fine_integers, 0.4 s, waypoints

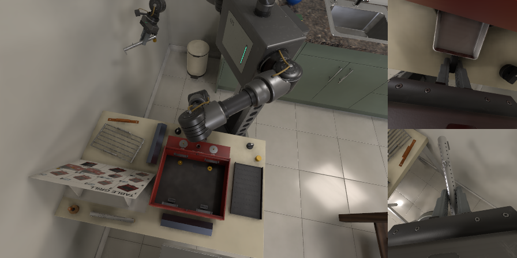R 491 -377 244, 57 15 -81, 25 -97 0, 18. L 339 190 22, 9 15 -99, 85 -52 0, 13. Base. Camera 585 589 1027, -19 -39 -90, -93 36 5
49138,-37746,24445,-28951,-3772,-9373,1799,33926,19016,2242,-26572,-14943,-2298,1324,0,0,0

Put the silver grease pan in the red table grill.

49127,-37734,24488,-28949,-3769,-9392,0,36302,22817,2228,-26523,-14884,-2304,0,-1,1,3
